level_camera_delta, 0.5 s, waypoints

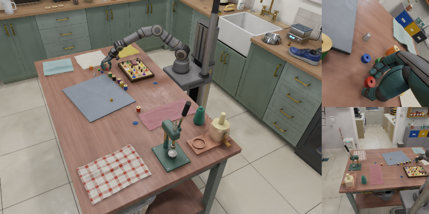R -392 1070 1700, 1 100 0, -99 1 -12, 29, tips 12 18 105, 20 60 105, 5 60 105. Base. Camera 1084, 2 65 76, 100 -4 0

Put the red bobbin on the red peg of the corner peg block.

R500502500500500500488t500507500i500495500m500495500
